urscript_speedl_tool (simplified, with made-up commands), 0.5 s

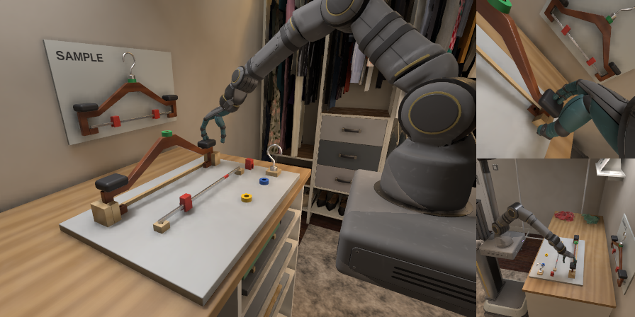R -82 202 781, -1 100 1, -87 -1 49, 55, tips 13 5 104, 18 73 105, 4 73 105. Base. Camera 1166, 0 33 94, 100 0 0

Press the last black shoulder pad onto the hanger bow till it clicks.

speedl(in_tool([0.001, -0.002, -0.002, 0.00, 0.00, 0.00]), a=5)
rq_move(81)
set_thumb([0.000, 0.000, 0.000])
set_index([0.000, 0.000, 0.000])
set_middle([-0.002, 0.001, 0.001])
set_base([0.000, 0.000, 0.000])
